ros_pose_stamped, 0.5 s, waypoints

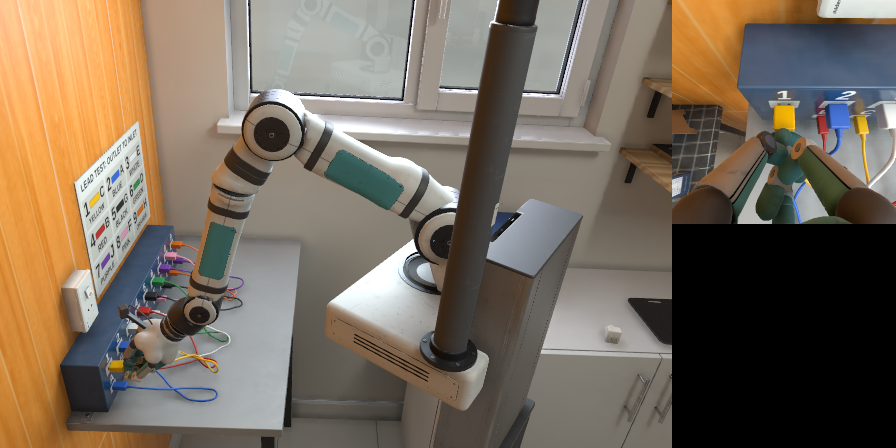R 564 377 94, 56 42 -72, -10 -82 -56, 10, tips 0 24 108, -23 9 81, 4 6 137, 4 -7 128, -8 -2 138. Base. Camera -285 825 944, 51 -71 -48, -80 -60 5
pose: {position: {x: 0.5637, y: 0.3769, z: 0.0941}, orientation: {x: -0.917, y: 0.132, z: -0.265, w: 0.269}}
gripper: {position: 0.0104}
thumb: {thumb_x: 0.0000, thumb_y: 0.0238, thumb_z: 0.1078}
index: {index_x: -0.0225, index_y: 0.0092, index_z: 0.0813}
middle: {middle_x: 0.0036, middle_y: 0.0063, middle_z: 0.1375}
ring: {ring_x: 0.0041, ring_y: -0.0074, ring_z: 0.1283}
little: {little_x: -0.0079, little_y: -0.0019, little_z: 0.1377}
base: {forward: 0.0000, left: 0.0000, turn_left: 0.000}

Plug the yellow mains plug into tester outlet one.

pose: {position: {x: 0.5876, y: 0.3954, z: 0.0996}, orientation: {x: -0.914, y: 0.131, z: -0.270, w: 0.274}}
gripper: {position: 0.0198}
thumb: {thumb_x: 0.0000, thumb_y: 0.0283, thumb_z: 0.1002}
index: {index_x: -0.0195, index_y: 0.0069, index_z: 0.0936}
middle: {middle_x: -0.0063, middle_y: -0.0093, middle_z: 0.1220}
ring: {ring_x: 0.0081, ring_y: -0.0117, ring_z: 0.1223}
little: {little_x: 0.0106, little_y: 0.0036, little_z: 0.1233}
base: {forward: 0.0004, left: 0.0003, turn_left: 0.000}
